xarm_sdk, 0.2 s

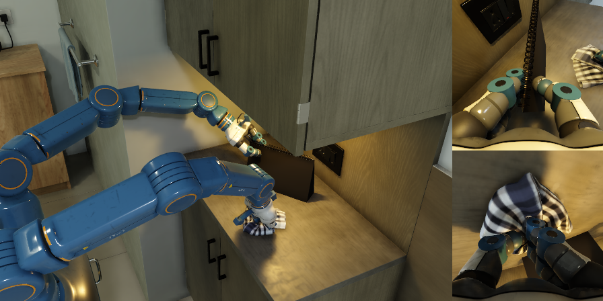R 665 -16 26, 32 34 -89, -17 94 30, 0, tips 0 -11 114, 17 2 117, -17 5 118. L 755 189 126, 58 -56 -59, -75 -66 -11, 8, tips 0 18 116, 15 -10 121, -15 -14 119. Camera 147 -874 862, 36 77 -52, 90 -43 -1
right.set_servo_cartesian([665.4, -16.2, 26.4, 161.5, 21.1, -176.5])
right.set_gripper_position(0)
right.move_thumb(0.0, -11.1, 113.8)
right.move_index(17.4, 2.2, 116.8)
right.move_middle(-16.7, 4.5, 117.9)
left.set_servo_cartesian([755.1, 188.9, 125.5, -169.1, -53.3, -57.4])
left.set_gripper_position(56)
left.move_thumb(0.0, 17.7, 116.5)
left.move_index(15.3, -10.4, 120.6)
left.move_middle(-14.8, -14.5, 119.5)

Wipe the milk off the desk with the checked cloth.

right.set_servo_cartesian([655.8, 25.7, 19.9, 161.8, 21.0, -176.4])
right.move_thumb(0.0, -3.8, 109.6)
right.move_index(15.3, -7.4, 110.4)
right.move_middle(-15.2, -3.6, 112.9)
left.set_servo_cartesian([755.9, 189.2, 122.1, -169.1, -53.2, -57.3])
left.set_gripper_position(0)
left.move_thumb(0.0, 12.8, 115.1)
left.move_index(15.2, -9.0, 118.9)
left.move_middle(-14.9, -10.8, 118.0)
